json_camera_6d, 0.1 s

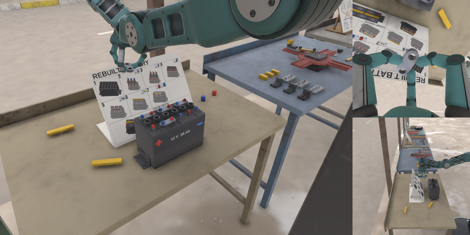R -179 -172 884, -9 82 57, -91 17 -38, 27, tips 0 -27 137, 17 10 135, -17 10 135. Base. Camera 664, 1 -82 -57
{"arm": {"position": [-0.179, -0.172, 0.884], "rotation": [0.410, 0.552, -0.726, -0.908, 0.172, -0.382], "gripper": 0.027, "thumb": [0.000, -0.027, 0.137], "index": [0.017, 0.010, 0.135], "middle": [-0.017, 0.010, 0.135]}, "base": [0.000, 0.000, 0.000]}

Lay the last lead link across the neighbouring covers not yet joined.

{"arm": {"position": [-0.166, -0.144, 0.909], "rotation": [0.103, 0.618, -0.780, -0.980, -0.073, -0.188], "gripper": 0.013, "thumb": [0.000, -0.018, 0.132], "index": [0.013, 0.007, 0.133], "middle": [-0.011, 0.007, 0.131]}, "base": [0.000, 0.000, 0.000]}
